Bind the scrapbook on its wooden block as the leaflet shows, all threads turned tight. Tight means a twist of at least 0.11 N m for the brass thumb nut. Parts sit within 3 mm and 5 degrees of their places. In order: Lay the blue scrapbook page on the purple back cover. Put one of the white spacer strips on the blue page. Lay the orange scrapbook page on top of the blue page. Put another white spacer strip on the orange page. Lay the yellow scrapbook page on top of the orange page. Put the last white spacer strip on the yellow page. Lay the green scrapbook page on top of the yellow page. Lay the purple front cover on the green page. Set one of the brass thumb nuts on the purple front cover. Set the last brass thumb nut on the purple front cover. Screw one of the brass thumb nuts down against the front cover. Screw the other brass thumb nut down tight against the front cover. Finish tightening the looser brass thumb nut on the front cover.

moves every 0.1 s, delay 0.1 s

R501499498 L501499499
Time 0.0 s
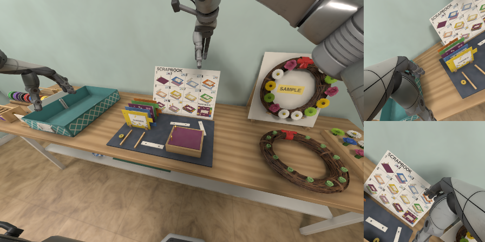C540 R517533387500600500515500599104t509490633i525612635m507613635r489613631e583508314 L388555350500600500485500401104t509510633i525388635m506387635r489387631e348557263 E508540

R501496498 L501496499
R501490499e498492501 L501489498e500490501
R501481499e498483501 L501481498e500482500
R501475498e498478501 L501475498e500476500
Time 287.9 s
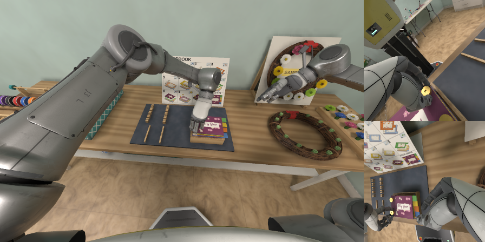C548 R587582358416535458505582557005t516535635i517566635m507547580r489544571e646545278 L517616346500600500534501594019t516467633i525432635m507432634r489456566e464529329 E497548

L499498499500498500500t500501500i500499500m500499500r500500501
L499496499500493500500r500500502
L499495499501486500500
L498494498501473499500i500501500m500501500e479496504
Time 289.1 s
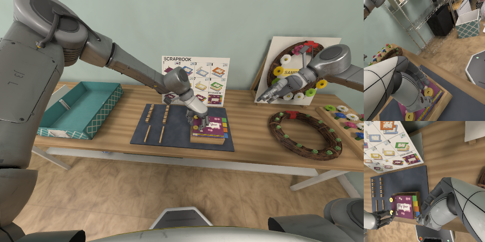C548 R587582358416535458505582557005t516535635i517566635m507547580r489544571e647545278 L517613346499600500407500536025t515470634i525428636m507429636r489456571e431517329 E497548

L500506498501444499500
L499504499501456499500
L498502499501479499500
L499501499501495500500
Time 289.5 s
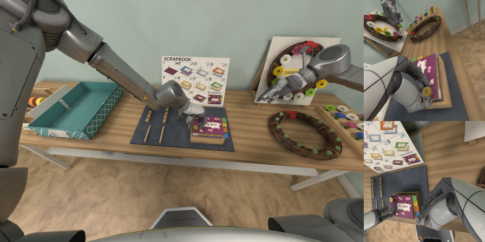C548 R587582358416535458505582557005t516535635i517566635m507547580r489544571e646545278 L517616346500600500405500468026t515470634i525428636m507428635r489456571e428508326 E497548

hold
Li501500499
hold
hold
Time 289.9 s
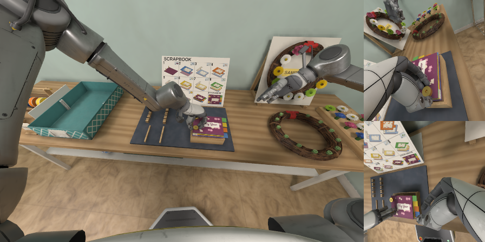C548 R587582358416535458505582557005t516535635i517566635m507547580r489544571e646545278 L517616346500600500406500467026t515470634i526429635m507428635r489456571e429508325 E497548

Lt500497500i500504500m500504500
L499500498t501496500m500505500
Lt501496500m500505500
Lt500501500i500504500m500505500
Li500504500m500500499
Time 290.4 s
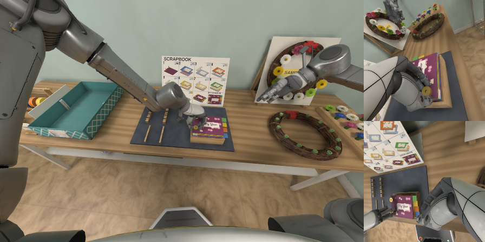C548 R587582358416535458505582557005t516535635i517566635m507547580r489544571e646545278 L517616346500600500406500467020t515469634i526433635m507432636r489456571e429508326 E497548

Lt500498499i499500500m500501499
Lt501486497i499503499m500505498r500500499
Lt502476493i498509497m499511496r500500497
L499500499t503470489i498514495m499515494
Lt503472489r500500497
Lt503472489i498515495r500500497
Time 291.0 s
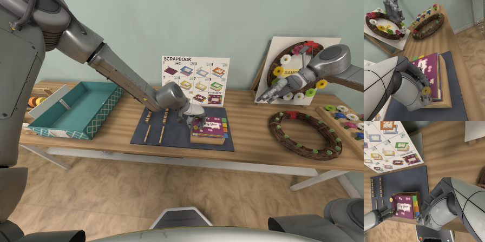C548 R587582358416535458505582557005t516535635i517566635m507547580r489544571e647545278 L517616346500600500406500467016t516466634i526434635m506434635r489456568e429508326 E497548

Lt503471489r500500497
Lt502472489i497514495r500500497
Lt502471489r500499497
Lt502471489r500499497
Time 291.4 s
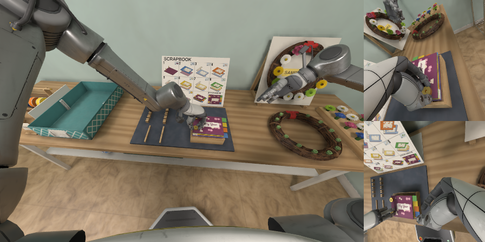C548 R587582358416535458505582557005t516535635i517566635m507547580r489544571e647545278 L517616346500600500405500467016t516466634i526434635m506434635r489456564e429508326 E497548

Lt502471489r500499497
Lt502471489
Lt502471489r500499498
L499500499500504500500t502471489
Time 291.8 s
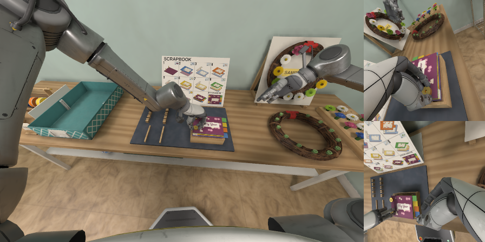C548 R587582358416535458505582557005t516535635i517566635m507547580r489544571e647545278 L517616346500600500405500467016t516466634i525434635m506434635r489455561e429508326 E497548

L499500499500511500500t502471489r500499499
L499500499500513500500t502471489
Lt501471489
Lt501471489
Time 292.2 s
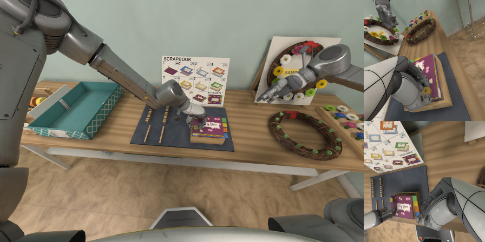C548 R587582358416535458505582557005t516535635i517566635m507547580r489544571e647545278 L517616346500600500402500480016t516466634i525434635m506435635r489454560e427509326 E497548

Lt501471489
Lt501471489
Lt501471489
L499500499500505500500t501471489
L499500499500512500500t501471489
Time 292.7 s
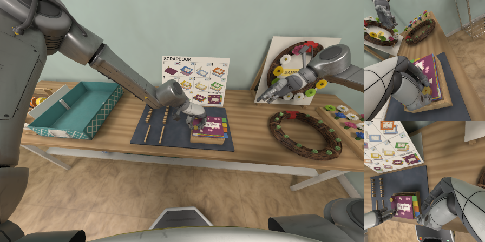C548 R587582358416535458505582557005t516535635i517566635m507547580r489544571e647545278 L517616346500600500402500480016t516466634i525434635m506435635r489454560e427510326 E497548

L499500499500513500500t500471489
L499500499500508500500t500471489
Lt500471489
Lt500471489
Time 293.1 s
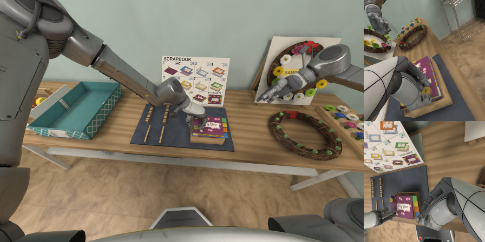C548 R587582358416535458505582557005t516535635i517566635m507547580r489544571e647545278 L517616346500600500400500495016t516466634i525434635m506435635r489454560e427512327 E497548

Lt500471489
Lt500471489
L499500499500504500500t500471489
L499500499500512500500t499471489
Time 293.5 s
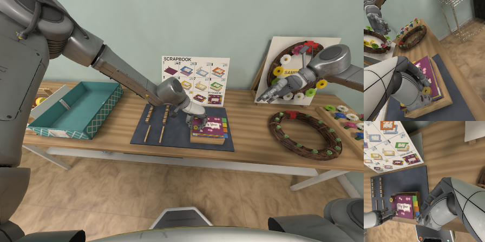C548 R587582358416535458505582557005t516535635i517566635m507547580r489544571e646545278 L517616346500600500400500495016t516466634i525434635m506435635r489454560e426512327 E497548

L499500499500514500500t499471489
Lt499471489
Lt499472489
Lt499472489
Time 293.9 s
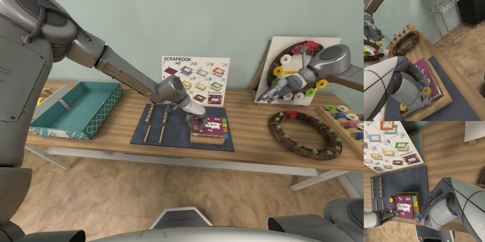C548 R587582358416535458505582557005t516535635i517566635m507547580r489544571e646545278 L517616346500600500400500509016t516466634i525434635m506435635r489454560e426514328 E497548

Lt499471489
L500500499500505500500t499471489
L500500499500513500500t498472489
L499500499501514500500t498471489
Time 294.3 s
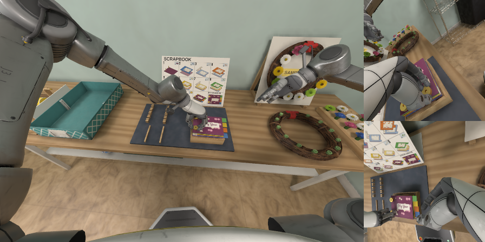C548 R587582358416535458505582557005t516535635i517566635m507547580r489544571e647545278 L517616346500600500401500512016t516466634i525434635m506435635r489454560e427515328 E497548

Lt498471489
L499500499500502500500t498471489
Lt498471489
Lt498471489
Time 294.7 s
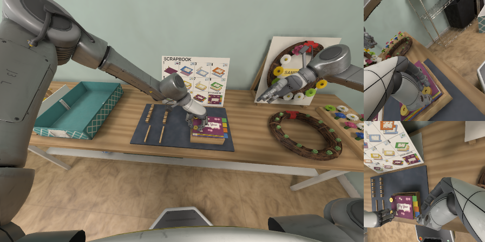C548 R587582358416535458505582557005t516535635i517566635m507547580r489544571e646545278 L517616346500600500403500524016t516466634i525434635m506435635r489454560e427516328 E497548

L500500499500505500500t497471489
L500500499500512500500t497471489
L499500499500513500500t497471488m500512495
Lt497471489
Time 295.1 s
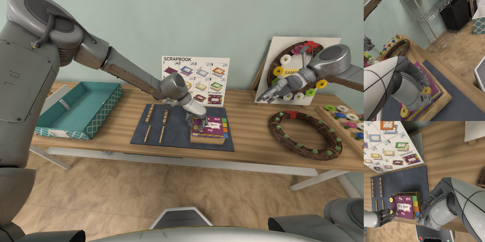C548 R587582358416535458505582557005t516535635i517566635m507547580r489544571e647545278 L517616346500600500405500531016t516466634i525434635m506435635r489454560e428517329 E497548

L500500498500503500500t497472489
Lt497472489
Lt497471489
L499500499501504500500t496471489
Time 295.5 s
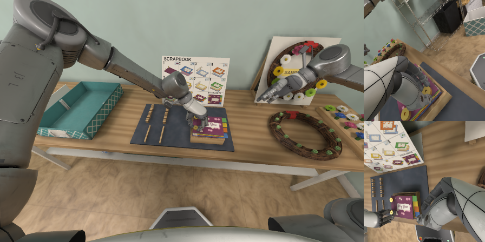C548 R587582358416535458505582557005t516535635i517566635m507547580r489544571e647545278 L517616346500600500407500538016t516466634i525434635m506435635r489454560e429518329 E497548

L499500499501511500500t496471489
L500500499500517500500t496472489
L500500499500519500500t496472489
L500500499500519500500t496471489
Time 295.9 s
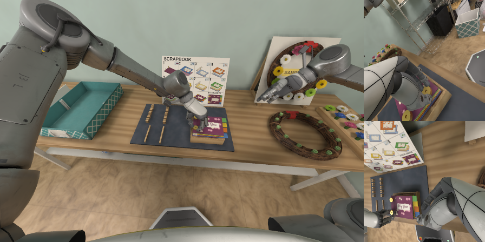C548 R587582358416535458505582557005t516535635i517566635m507547580r489544571e647545278 L517616346501600500413500550016t516466634i525434635m506435635r489454560e431520330 E497548

L499500498500518500500t496471488
L499500498500514501500t495472488m501511495
L499500499500508501500t495472488
Lt495472489
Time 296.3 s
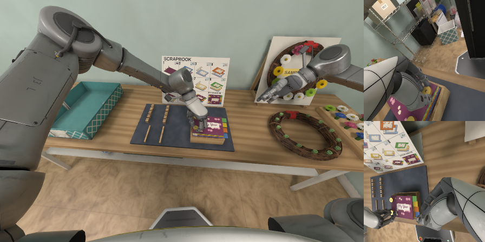C548 R587582358416535458505582557005t516535635i517566635m507547580r489544571e646545278 L517616346501600500428501569016t516466634i525433635m506435635r489454560e436523331 E497548

L499500498t495471489
Lt495471489
Lt495471489
Lt495471489i498514495
